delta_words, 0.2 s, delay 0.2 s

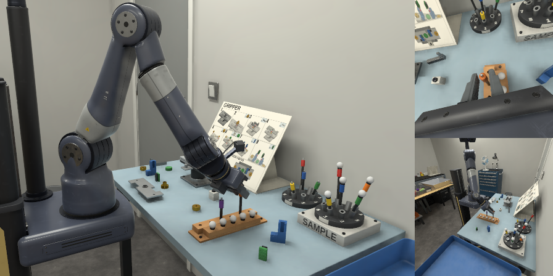R 103 390 936, 52 69 50, 69 0 -72, 23. Base. Camera 480, 0 24 97, 100 -2 0

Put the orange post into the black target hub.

R right 1 up 2 close 23 B500500500
